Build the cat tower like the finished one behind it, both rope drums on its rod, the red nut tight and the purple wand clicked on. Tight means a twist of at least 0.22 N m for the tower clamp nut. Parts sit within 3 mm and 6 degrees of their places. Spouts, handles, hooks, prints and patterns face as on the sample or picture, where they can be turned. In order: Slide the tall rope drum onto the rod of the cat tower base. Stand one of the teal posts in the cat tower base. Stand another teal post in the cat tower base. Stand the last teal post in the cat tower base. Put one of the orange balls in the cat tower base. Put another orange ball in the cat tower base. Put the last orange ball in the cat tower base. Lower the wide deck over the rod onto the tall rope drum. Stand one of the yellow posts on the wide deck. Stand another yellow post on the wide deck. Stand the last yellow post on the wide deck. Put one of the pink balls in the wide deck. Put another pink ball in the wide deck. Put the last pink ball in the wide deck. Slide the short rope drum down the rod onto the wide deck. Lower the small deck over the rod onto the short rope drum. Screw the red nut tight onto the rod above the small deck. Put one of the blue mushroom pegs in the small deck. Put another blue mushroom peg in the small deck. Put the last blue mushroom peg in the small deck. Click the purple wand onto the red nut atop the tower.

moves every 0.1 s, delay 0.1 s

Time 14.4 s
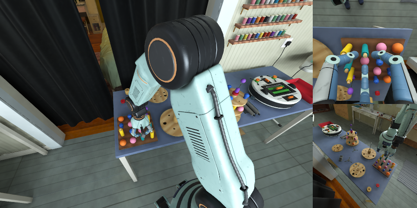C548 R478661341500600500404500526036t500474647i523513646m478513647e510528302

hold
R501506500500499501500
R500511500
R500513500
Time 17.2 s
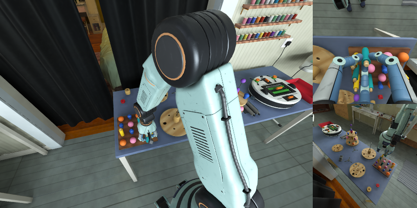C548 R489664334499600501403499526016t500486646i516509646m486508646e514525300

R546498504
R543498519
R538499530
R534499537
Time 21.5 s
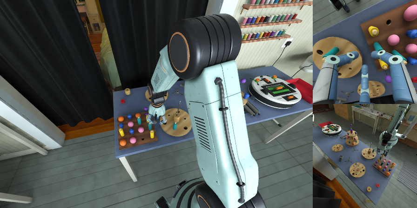C548 R497660360500600501423500563036t500474646i523513646m477513647e518529309

R482503501500507501500
R493501500
hold
hold
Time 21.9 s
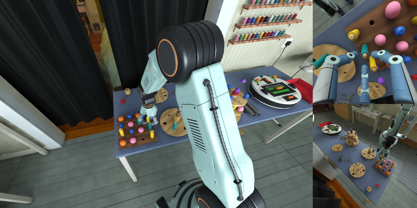C548 R488661360500600500430500571036t500474646i523513646m477513647e514532310

hold
R501506501
R501512501500499500500
R500514501
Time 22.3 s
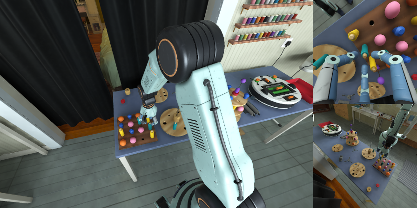C548 R489662360499600500430499571036t500474646i523513646m477513647e514532311

R500514500
R500512500
R501510499
R500505500
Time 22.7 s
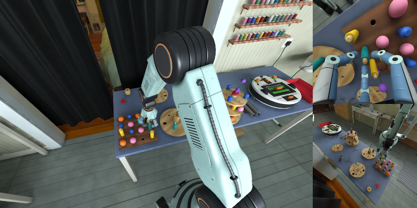C548 R489668360500600500429500571036t500474646i523513646m477513647e512535314

hold
R500500500
Rt500505500i496498500m504498500
hold
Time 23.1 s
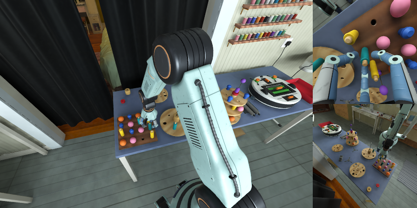C548 R489669360499600500429499571036t500474646i523513646m477513647e512536315

Ri496498500m504498500
Rt500505500i496498500m505498500
Ri496498500m504498500
Rt500505500i496498500m504497500
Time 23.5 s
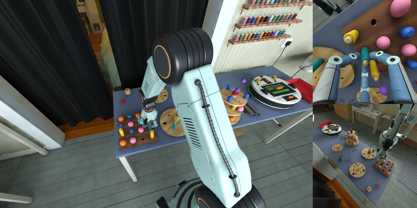C548 R489669360499600500429499571024t500481646i518510646m482510647e512536315

Rt500505500i496498500m505497500
Rt500501500i498499500
Rt500504498i494497497m506497497
Rt500509495i488493493m512493493
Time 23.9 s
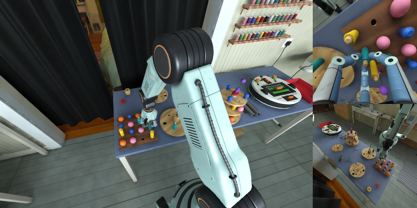C548 R489669360499600500429499571019t500483647i516509647m485509648e512536315

R500500500
R500494500
R500488500
R500483500500502500500
